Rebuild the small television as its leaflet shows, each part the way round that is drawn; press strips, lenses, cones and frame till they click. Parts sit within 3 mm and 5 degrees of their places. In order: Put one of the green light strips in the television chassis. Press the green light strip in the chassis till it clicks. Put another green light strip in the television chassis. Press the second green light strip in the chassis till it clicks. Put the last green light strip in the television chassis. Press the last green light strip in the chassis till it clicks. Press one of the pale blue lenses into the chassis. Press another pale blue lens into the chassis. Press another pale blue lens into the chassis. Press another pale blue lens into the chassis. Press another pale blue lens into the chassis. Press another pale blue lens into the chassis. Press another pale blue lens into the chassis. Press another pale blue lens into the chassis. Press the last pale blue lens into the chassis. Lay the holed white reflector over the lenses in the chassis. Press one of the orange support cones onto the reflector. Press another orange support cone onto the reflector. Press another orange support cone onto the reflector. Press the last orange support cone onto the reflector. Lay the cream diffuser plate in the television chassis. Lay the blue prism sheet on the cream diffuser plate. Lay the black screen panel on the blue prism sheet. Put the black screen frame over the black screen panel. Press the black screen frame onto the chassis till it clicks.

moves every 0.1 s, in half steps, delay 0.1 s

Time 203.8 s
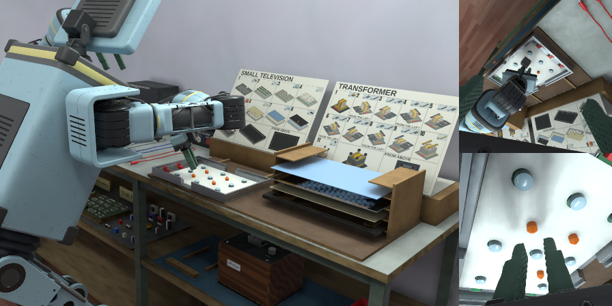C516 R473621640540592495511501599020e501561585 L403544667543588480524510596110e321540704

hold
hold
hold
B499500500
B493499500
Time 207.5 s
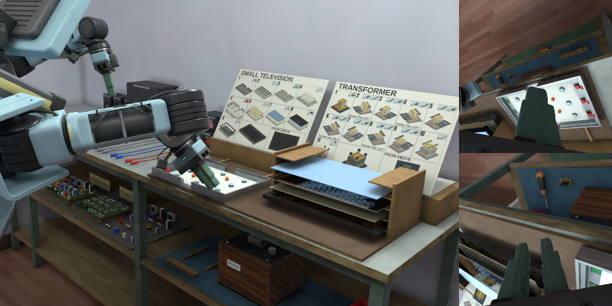C516 R497614569569571487441566546014e478548503 L414563627528593477490527596000e329539652

R598488471480450470500e509504424 L579532516494486510500
R598486474486448469500e511532402 L576532517492484509500
R597488473490448466500e507546393 L577530515492484509500
R594486474495450465500 L579530516493486512500
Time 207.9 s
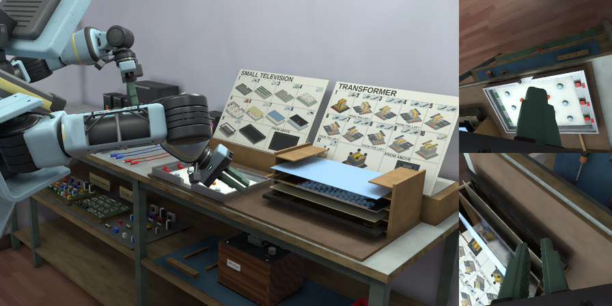C516 R516611564583555506445581518014e480550490 L429569630523594474479531593000e342541648

R590486476500450465500 L575530514494488510500
R588486480502448464500e481546401 L560524512495488509500
R584484479504448465500e478550411 L542516508497492505500
R570486479504456470500e480538435 L521508503499496502500
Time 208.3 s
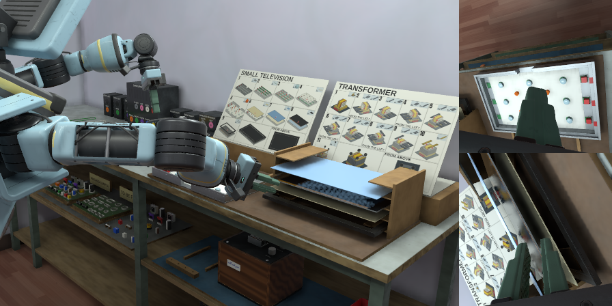C516 R537608559586533538465593499014e478558468 L445575632518594472468533589000e361543636

R558488483503462474500e485532459 L508502502
R549492487504466477500e488534472
R542492487504472481500
R536494491504478486500
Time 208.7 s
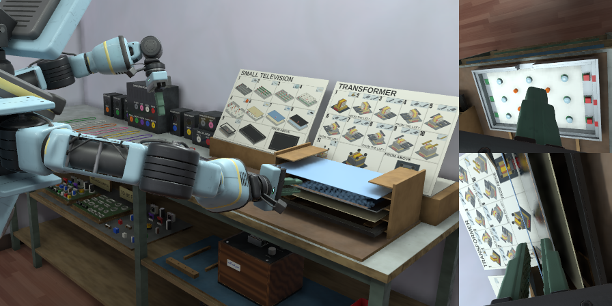C516 R551606555575513565488599494014e474568458 L448576633518594471466533588000e364543632

R523496493501484491500
R508500498
hold
hold
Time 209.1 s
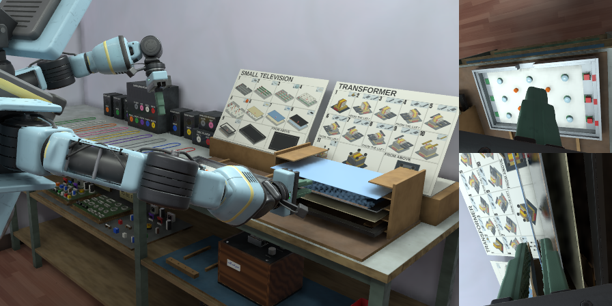C516 R555605554569509572493600494014e474570457 L448576633518594471466533588000e364543632

hold
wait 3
R502500501
hold
R500500500
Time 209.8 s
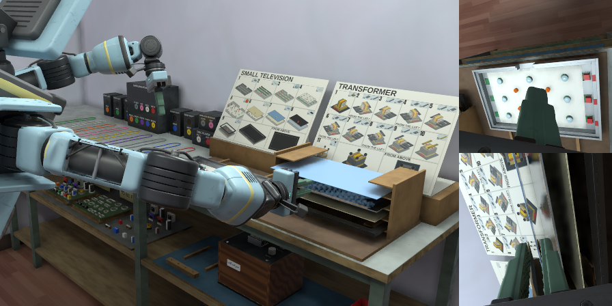C516 R555605554569509572493600494014e474570458 L448576633518594471466533588000e364543632

hold
R502504501
R506526506
R512548512
R515558518
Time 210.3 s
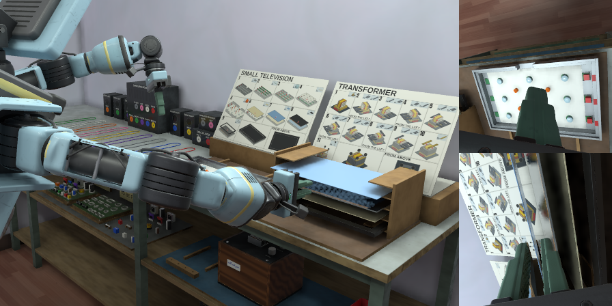C516 R556607554569509572494600494014e475571459 L447576633518594471466533588000e364543632

R518552520
R520536521
R522522522
R524510523
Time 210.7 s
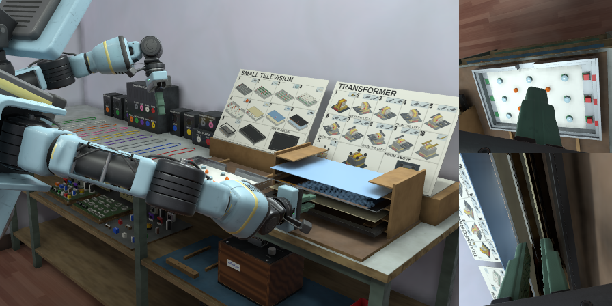C516 R560618559569509572494600494014e477577467 L448576633518594472466533588000e364543632

R524506523
R524502523
R520500521503502499486
R512496512505502496500
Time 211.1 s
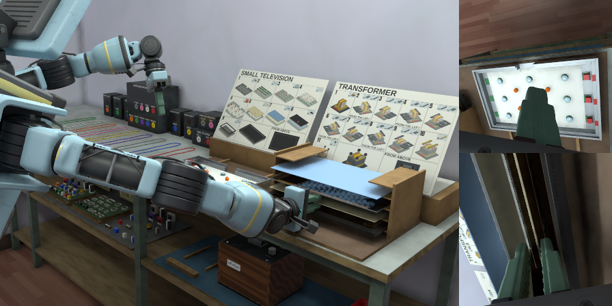C516 R565619564569508572494600494014e478580477 L448576633518594472466533588000e364543632

R505492503507500492500
hold
R500498500
hold
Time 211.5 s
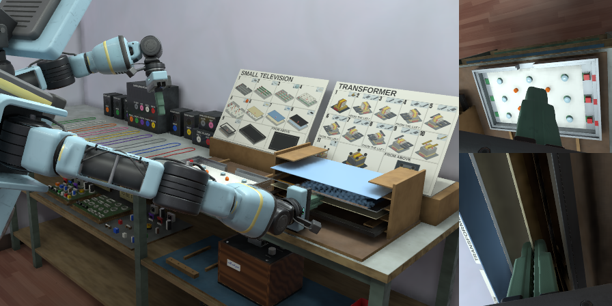C516 R566619565569504572497600498001e478581479 L448576633518594471466533588000e364543632

hold
R492496493504500498500
R482496483506500494500
R468496467
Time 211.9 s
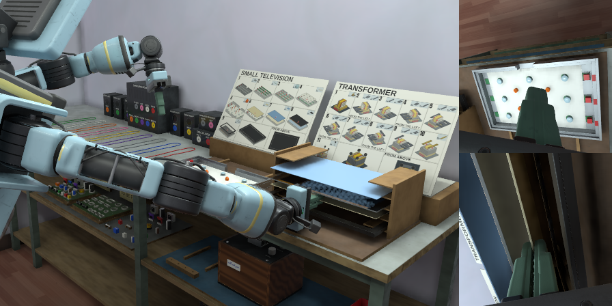C516 R566618565569503572497600499001e478581478 L448576633518594471466533588000e364543632

R454496452
R441496438
R434500431
R432500430
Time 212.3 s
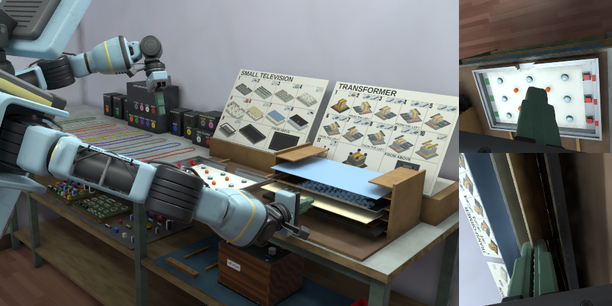C516 R556618555570501572499600500001e475579464 L448576633518594471466533588000e364543632

R431500432
R434498434
R439498439
R444500449
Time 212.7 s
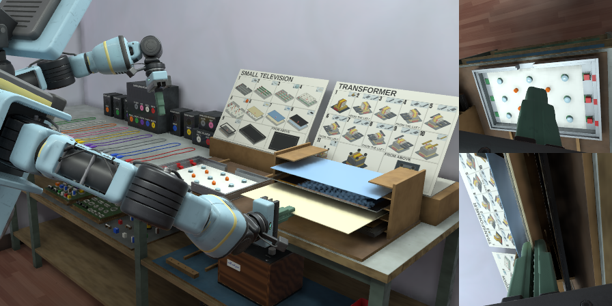C516 R542618540570501572499600500001e468574447 L448576633518594471466533588000e364543632

R449500464
R453500493
R450500522
R445500547
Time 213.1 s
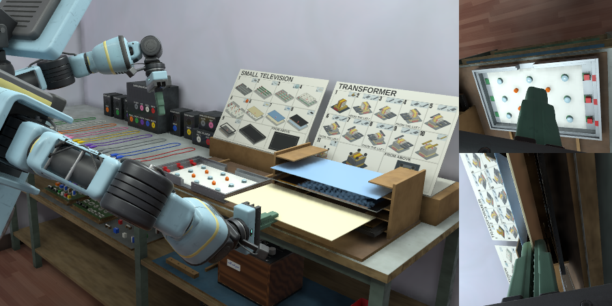C516 R529618533570501572499600500001e464570439 L448576633518594471466533588000e364543632

R436498562
R422498577503500499500e523520539
R412498588e530524552
R405498595501498498500e533530563
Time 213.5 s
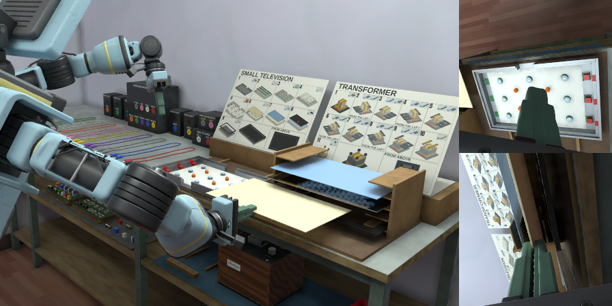C516 R516618544570501571499600500001e466573443 L448576633518594471466533588000e364543632

R403502594
R403498594
R403498594
R403498594e517552605
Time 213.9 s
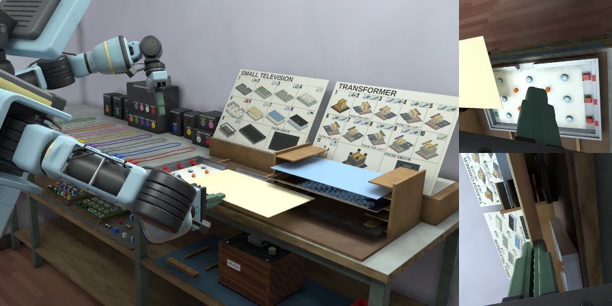C516 R495618565570501571499600500001e473581459 L448576633518594471466533588000e364543632

R403500594e510550614
R403498594e499552620
R409498593503498499500e487550622
R423500592e479542615
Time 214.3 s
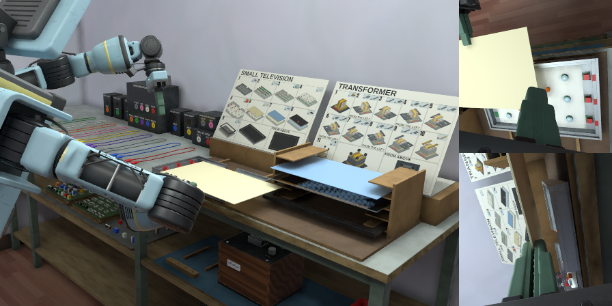C516 R474618585570501571499600500001e475592484 L448576633518594471466533588000e364543632

R446502593501498498500e475532603
R481510588e478518582
R514512582e483506562
R536512577e487498550
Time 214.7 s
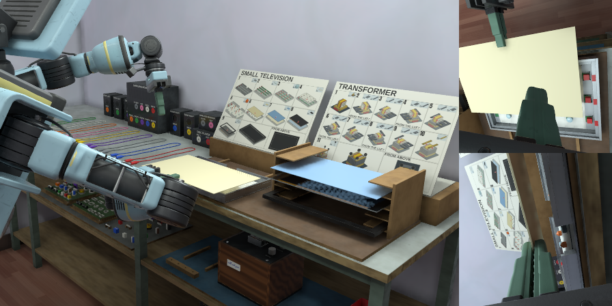C516 R463619605570501572499600500001e470599506 L448576633518594471466533588000e364543632

R542512571
R537510556
R528508539
R516504521
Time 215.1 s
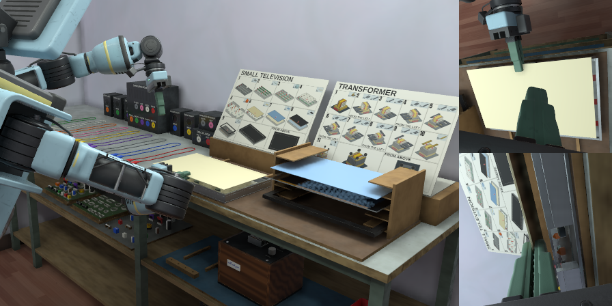C516 R470622620569501572499600500001e467599515 L448576633518594471466533588000e364543632

hold
hold
hold
hold
R495504497
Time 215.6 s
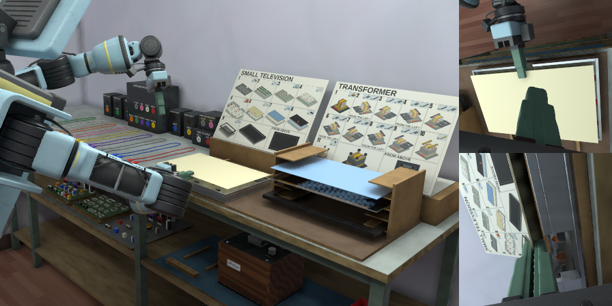C516 R472623623569501572499600500001e467600517 L448576633518594471466533588000e364543632

R490510497500502500500
R490512497499502502500
R494510499495500504500
R496506500
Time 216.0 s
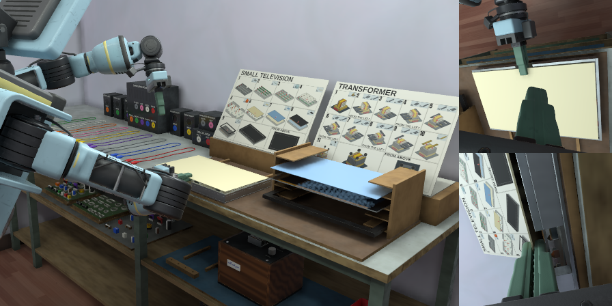C516 R470625622570502571498600499001e466601517 L448576633518594471466533588000e364543632

R498502503499500502500
R500502504
R503500502503500499500
R502502501504500498500
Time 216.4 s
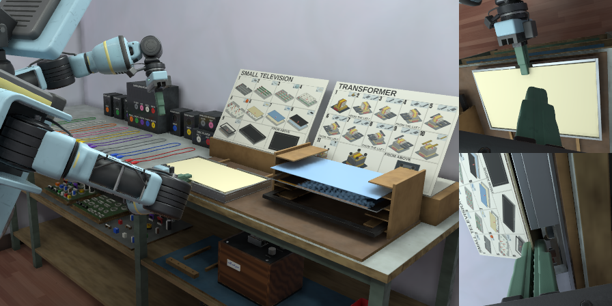C516 R470625623570504571496600497001e466601517 L448576633518594471466533588000e364543632

R500506500504500498500
R500508500505500496500
R500506500503500495500
R500504500e500496504
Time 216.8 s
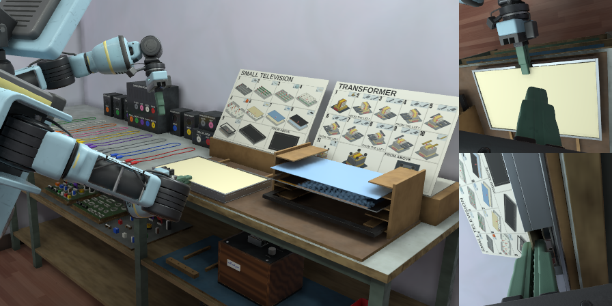C516 R470627623570501572499600500001e465602518 L448576633518594471466533588000e364543632

R500500500501500498510
R500498500500500500507
R500498500
hold
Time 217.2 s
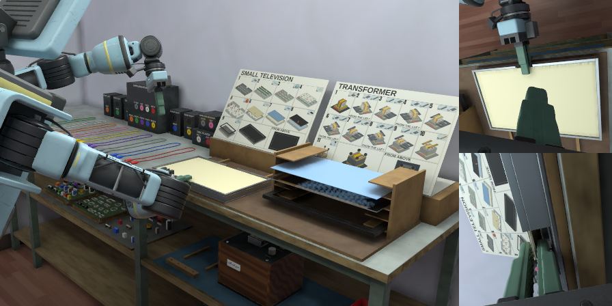C516 R470627623570501572499600500006e465601518 L448576633518594471466533588000e364543632

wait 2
R499500497
R489500487
R476500477
R474500473
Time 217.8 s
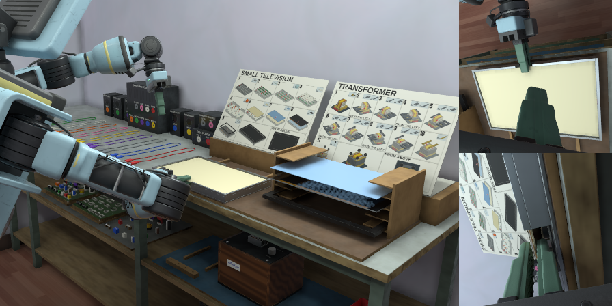C516 R469627621570501572499600500007e465602517 L448576633518594471466533588000e364543632

R476500477
R486502485
hold
R500500500
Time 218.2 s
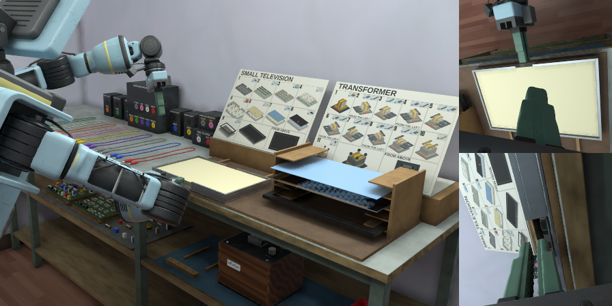C516 R465627617570501572499600500006e465603515 L448576633518594471466533588000e364543632

hold
R501498498
R513490482
R530480464500500500508e524478463
R557472445e536464438
R580466433e541456418
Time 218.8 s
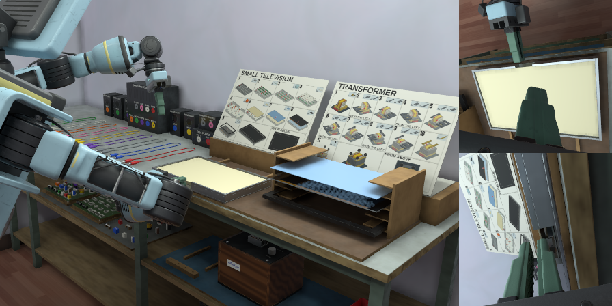C516 R468625613570501572499600500010e468601511 L448576633518594471466533588000e364543632

R594462430e537452406
R597462429e528448405
R599462430e519448407
R599464433e512452412
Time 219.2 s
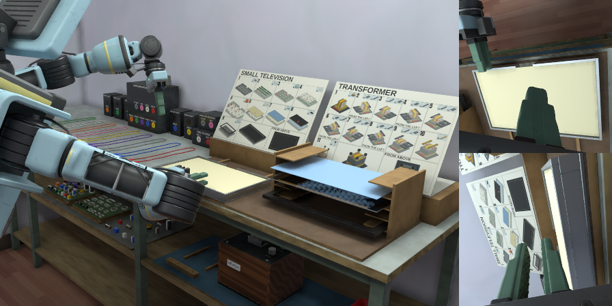C516 R490616596570501572499600500014e477588486 L448576633518594471466533588000e364543632

R599462433e504454417
R601462434e499456423
R601464434e493464429
R601464434e490466434
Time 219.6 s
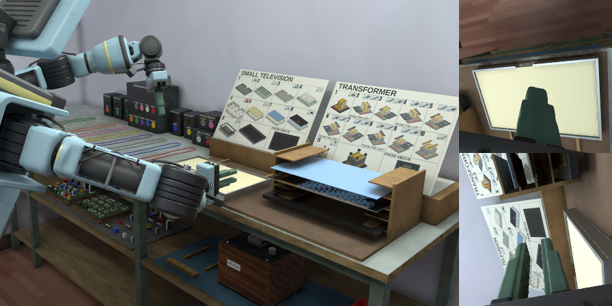C516 R511608582570500572499600500014e477579469 L448576633518594471466533588000e364543632

R599464433e489466443
R601462434
R601464434
R598466435
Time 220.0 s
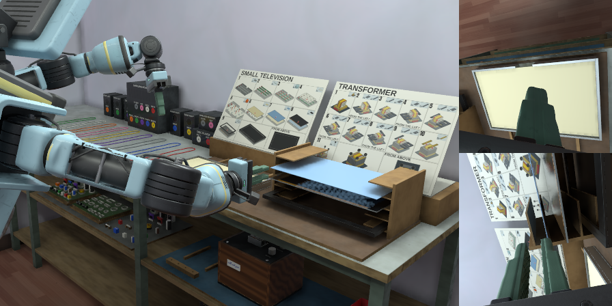C516 R531601570570500572499600500014e475574460 L448576633518594471466533588000e364543632

R588470440
R576474449
R556480463
R537486476
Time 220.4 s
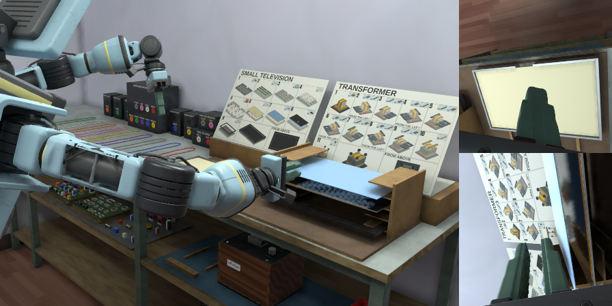C516 R550594557569500572500600501014e473572455 L448576633518594471466533588000e364543632

R519494488
hold
hold
hold
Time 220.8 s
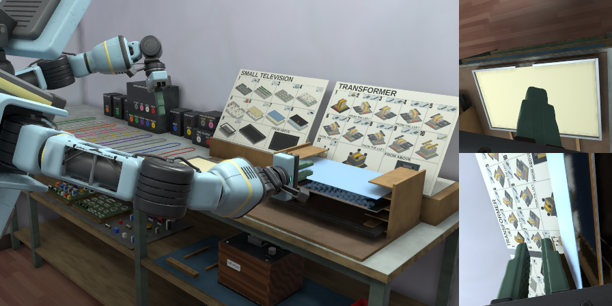C516 R555592554570500572500600501014e473572454 L448576633518594471466533588000e364543632

R505522507e507502516
R511542513e510514527
R515552518e508524530
R519552518e509528536
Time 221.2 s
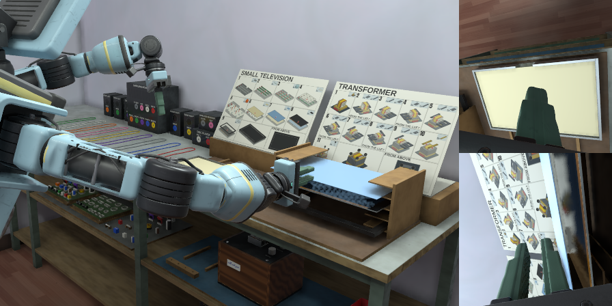C516 R557598556569500572500600501014e474573457 L448576633518594471466533588000e364543632

R520538521
R520522521
R522508522
R524502523
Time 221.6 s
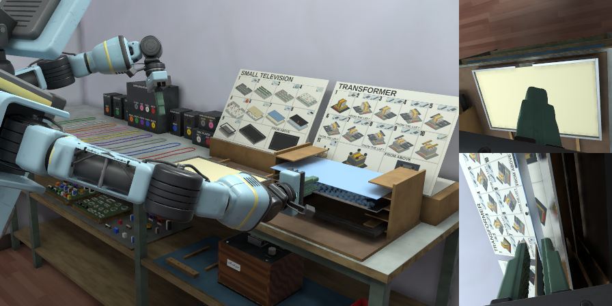C516 R561605560569500572500600501014e476578465 L448576633518594471466533588000e364543632

R522500522
R519500518
R512500512
hold
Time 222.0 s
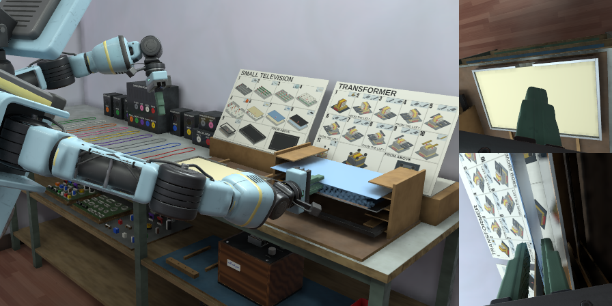C516 R566605565569500572500600501014e477580472 L448576633518594471466533588000e364543632

hold
R500500500500500500486
R500500500
hold
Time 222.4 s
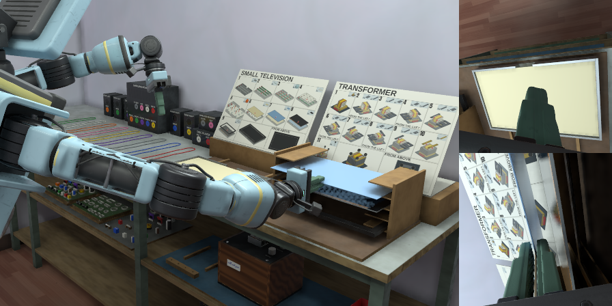C516 R566605565569500572500600501001e477580472 L448576633518594471466533588000e364543632

hold
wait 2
R493496492
R484494484
R468494467
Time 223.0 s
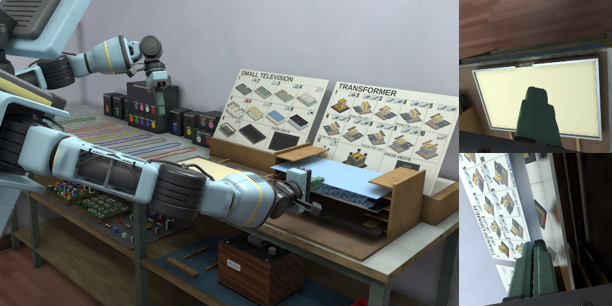C516 R565605565569500572499600501001e477580471 L448576633518594471466533588000e364543632

R452496451
R441498438
R434500431
R430498429
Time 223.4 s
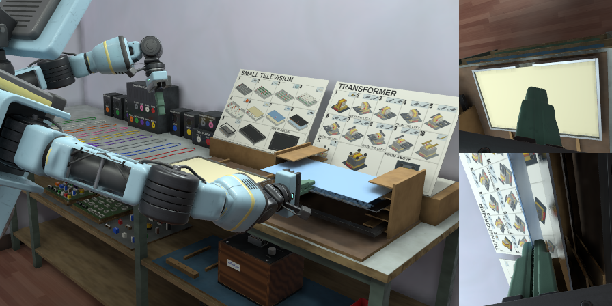C516 R556604555570500572499600500001e473577458 L448576633518594471466533588000e364543632

R430498429
R433500433
R437500438
R443500446
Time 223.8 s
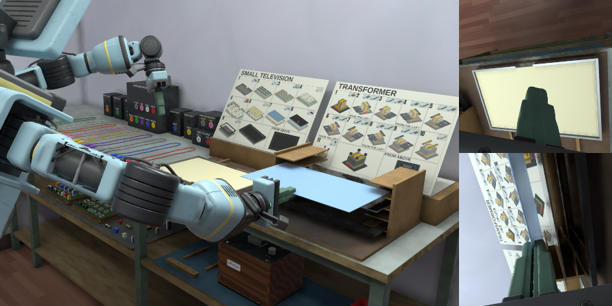C516 R541604539570500572499600500001e465570441 L448576633518594471466533588000e364543632

R449498461
R451500492
R449500524
R444500548
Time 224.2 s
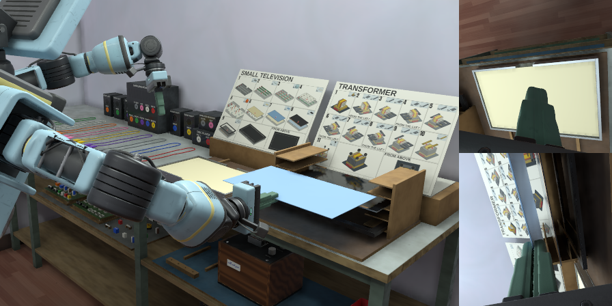C516 R530604531570500572499600500001e460564434 L448576633518594471466533588000e364543632

R436498562
R422500577
R408500590e535534548
R402500596
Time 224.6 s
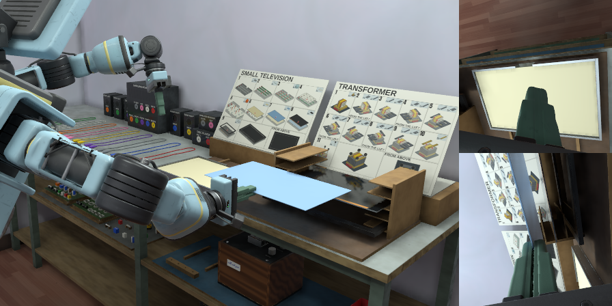C516 R513605546570501571499600500001e465570441 L448576633518594471466533588000e364543632

R404496597
R403502594
R403498594503498499500
R402498596e529556617
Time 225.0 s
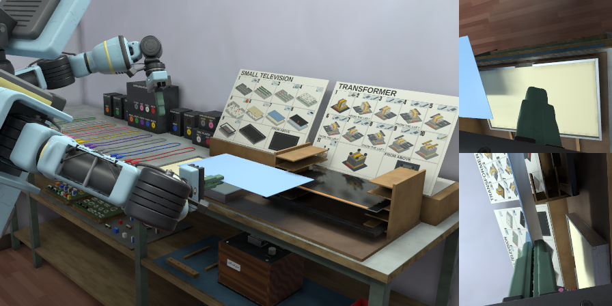C516 R492604567570501571499600500001e473582459 L448576633518594471466533588000e364543632

R402498596
R402498596
R406502593e492554637
R423510592
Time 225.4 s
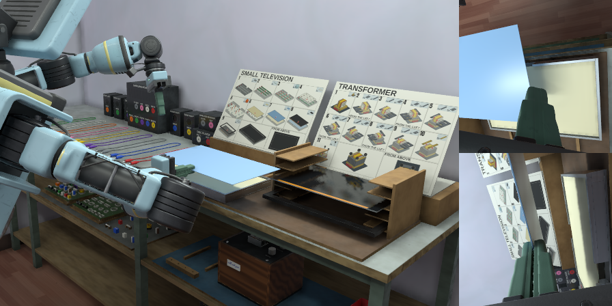C516 R473604585570501572499600500001e475591481 L448576633518594471466533588000e364543632

R446520589
R480538578
R508548570e480518553
R526556562
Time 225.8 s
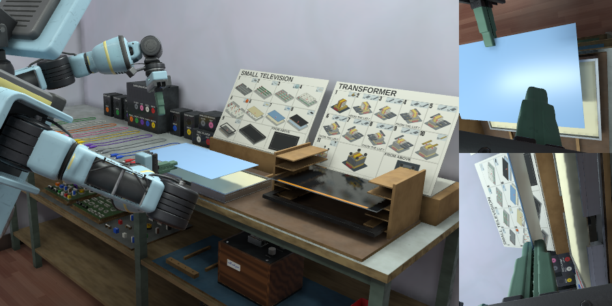C516 R462611605570500572499600500001e469601506 L448576633518594471466533588000e364543632

R531554558
R527546546
R519534532
R512518516
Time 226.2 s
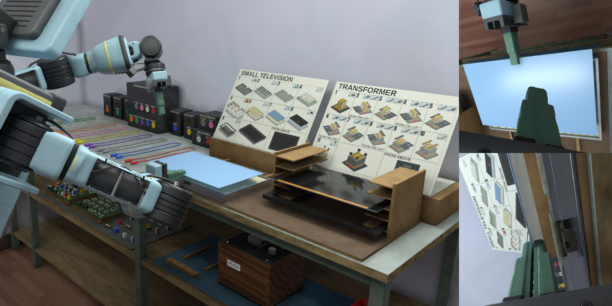C516 R466620616570500572499600501001e466604511 L448576633518594471466533588000e364543632

hold
hold
hold
R500500500
hold
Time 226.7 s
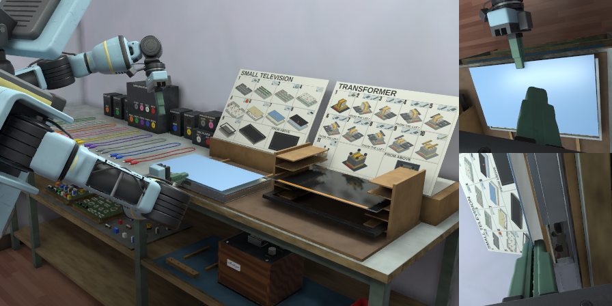C516 R468623618570500572499600501001e466604513 L448576633518594471466533588000e364543632

R500506500498500499500
R500512500
R500514500499502502500
R500512500498502503500
R499506502
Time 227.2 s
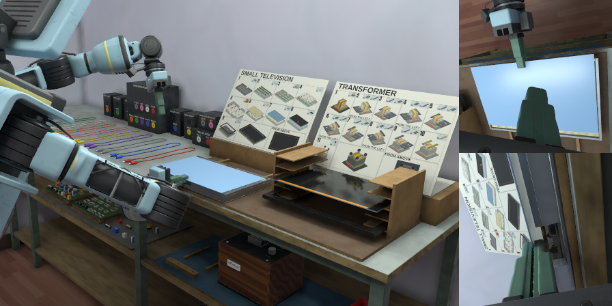C516 R468625618570502571498600499001e465605513 L448576633518594471466533588000e364543632

R496504502
hold
R500500500
hold
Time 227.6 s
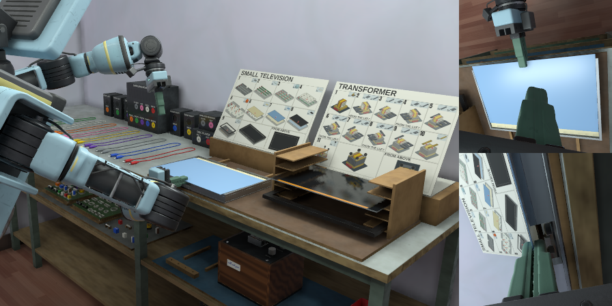C516 R467626619570503571498600499001e464606513 L448576633518594471466533588000e364543632

R501500498500500500510
R501500498500500500508
hold
hold
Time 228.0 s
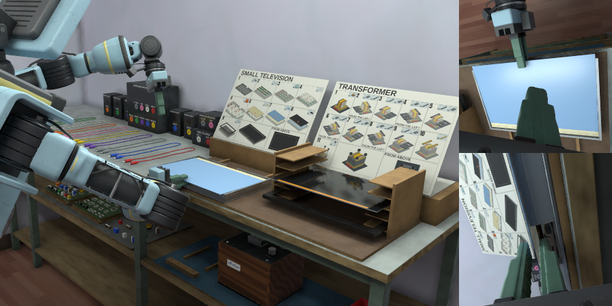C516 R467626618570503571497600498007e465606513 L448576633518594471466533588000e364543632

Re503492502
R494500494
R486498487
R482500483
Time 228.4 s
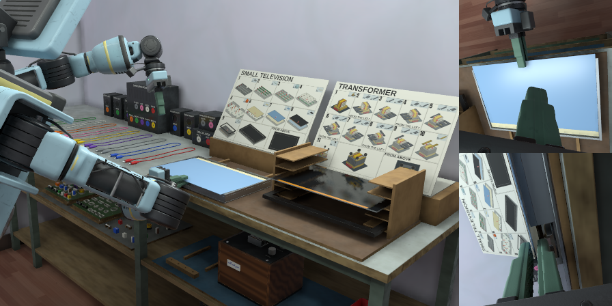C516 R467626618570503571497600498007e465605513 L448576633518594471466533588000e364543632

R486500485
hold
R497500498
R500500500
